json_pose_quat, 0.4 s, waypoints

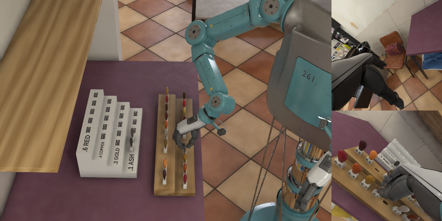R 353 -320 72, 4 -5 -100, 71 -70 7, 9, tips 15 35 125, 24 58 126, 6 60 126. L 373 169 269, 0 0 -100, -100 0 0, 96, tips 15 12 123, 21 -106 124, 4 -106 125. Base. Camera 1169 433 1247, -51 -54 -67, -72 69 0
{"right": {"position": [0.353, -0.320, 0.072], "rotation": [0.032, 0.923, 0.383, 0.011], "gripper": 0.009, "thumb": [0.015, 0.035, 0.125], "index": [0.024, 0.058, 0.126], "middle": [0.006, 0.060, 0.126]}, "left": {"position": [0.373, 0.169, 0.269], "rotation": [0.000, 0.707, -0.707, 0.000], "gripper": 0.096, "thumb": [0.015, 0.012, 0.123], "index": [0.021, -0.106, 0.124], "middle": [0.004, -0.106, 0.125]}, "base": [0.000, 0.000, 0.000]}

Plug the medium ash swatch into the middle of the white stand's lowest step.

{"right": {"position": [0.352, -0.321, 0.077], "gripper": 0.000, "thumb": [0.017, 0.051, 0.119], "index": [0.022, 0.050, 0.123], "middle": [0.006, 0.052, 0.122]}}
